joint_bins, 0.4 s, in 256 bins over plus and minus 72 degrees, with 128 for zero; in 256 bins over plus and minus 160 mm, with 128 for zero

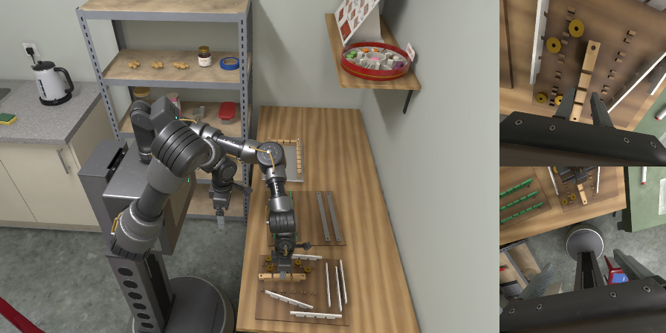R joints 154 2 -115 134 -29 32 -134, 289 -40 332, 0 0 -100, 0 -100 0, 110. L joints 92 -14 -114 72 -67 10 4, 499 -72 64, 0 0 -100, 12 -99 0, 31. Torso joints 742. Base. Camera 482 -855 1268, -10 75 -66, 99 12 -1

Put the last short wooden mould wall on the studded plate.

128 128 128 128 128 128 128 255 123 127 125 124 131 126 126 71 128 128 128 128
